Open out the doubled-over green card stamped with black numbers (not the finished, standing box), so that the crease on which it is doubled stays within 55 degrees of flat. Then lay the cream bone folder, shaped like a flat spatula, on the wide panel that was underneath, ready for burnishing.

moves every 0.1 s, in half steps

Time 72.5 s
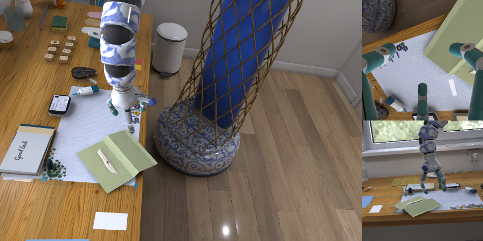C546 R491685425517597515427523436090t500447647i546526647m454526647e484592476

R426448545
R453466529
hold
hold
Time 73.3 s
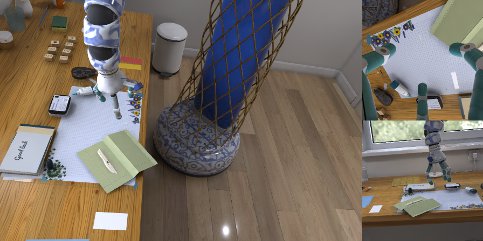C546 R481678431518597516427524436090t500447647i546526647m454526647e477588482

hold
hold
hold
hold
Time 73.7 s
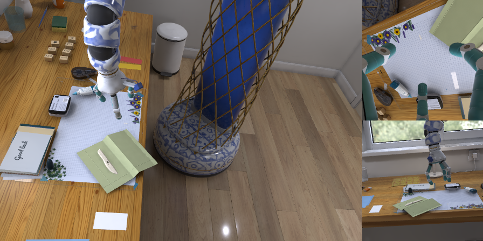C546 R481678431518597516427524436090t500447647i546526647m454526647e477588482

done
